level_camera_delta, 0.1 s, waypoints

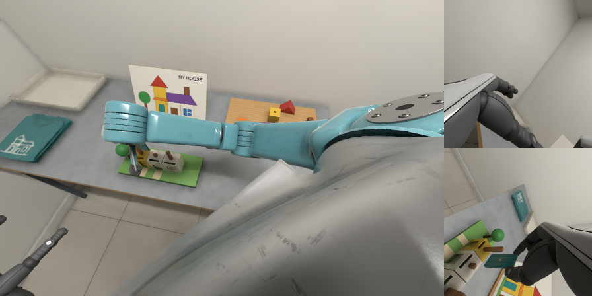R -256 411 290, 9 88 46, -98 0 18, 13, tips 15 27 124, 16 66 125, 6 45 63. L -380 365 42, 15 1 99, 96 25 -15, 96, tips 15 12 123, 21 -106 124, 4 -106 125. Base. Head -38 58. Camera 642, 0 85 53, 100 0 0

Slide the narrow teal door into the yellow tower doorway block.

R454540506500501501487t502522492i502478493m500500500 L500500500 B500500501 E502499
